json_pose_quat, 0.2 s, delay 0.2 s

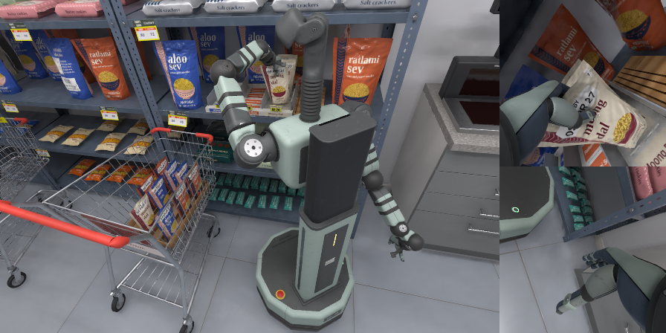R -214 -355 447, -19 -13 -97, 94 -30 -15, 81, tips 13 -10 103, 18 89 104, 3 90 105, -11 90 102. L 544 -152 1084, 17 -19 -97, -66 71 -25, 5, tips 13 -30 104, 18 -49 105, 4 -47 105, -10 -43 103. Base. Camera -583 460 1631, 70 -26 -67, -41 -91 -8
{"right": {"position": [-0.214, -0.355, 0.447], "rotation": [0.006, -0.798, -0.592, 0.115], "gripper": 0.081, "thumb": [0.013, -0.010, 0.103], "index": [0.018, 0.089, 0.104], "middle": [0.003, 0.090, 0.105], "ring": [-0.011, 0.090, 0.102]}, "left": {"position": [0.544, -0.152, 1.084], "rotation": [0.045, -0.361, 0.924, -0.120], "gripper": 0.005, "thumb": [0.013, -0.030, 0.104], "index": [0.018, -0.049, 0.105], "middle": [0.004, -0.047, 0.105], "ring": [-0.010, -0.043, 0.103]}, "base": [0.000, 0.000, 0.000]}

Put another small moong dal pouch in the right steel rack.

{"left": {"position": [0.546, -0.153, 1.070], "rotation": [0.044, -0.358, 0.925, -0.121], "gripper": 0.002, "thumb": [0.013, -0.033, 0.103], "index": [0.018, -0.048, 0.105], "ring": [-0.010, -0.043, 0.102]}}
